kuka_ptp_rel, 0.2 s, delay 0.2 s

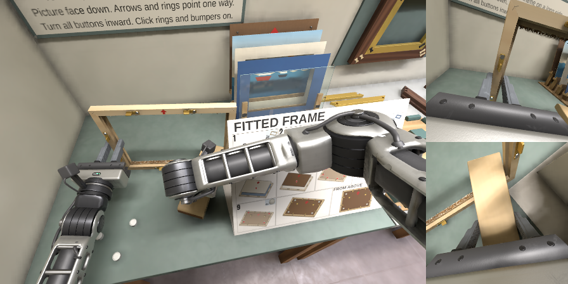R joints 69 -2 -108 95 -138 87 118, 377 63 40, 45 -8 -89, -20 -98 -2, 71. L joints -27 4 9 115 -3 1 11, 427 304 124, 99 11 1, 11 -99 0, 21. Torso joints 484. Base. Head 5 50. Camera 117 6 533, 64 6 -77, 9 -100 0

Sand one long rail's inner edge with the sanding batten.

R: PTP_REL {A1 -0.58, A2 -0.72, A3 -0.26, A4 1.01, A5 -0.32, A6 1.27, A7 1.38}
R: GRIP(61.3)
L: PTP_REL {A1 0.06, A2 -0.01, A3 -0.02, A4 -0.05, A5 -0.02, A6 -0.04, A7 -0.01}
L: GRIP(0.0)
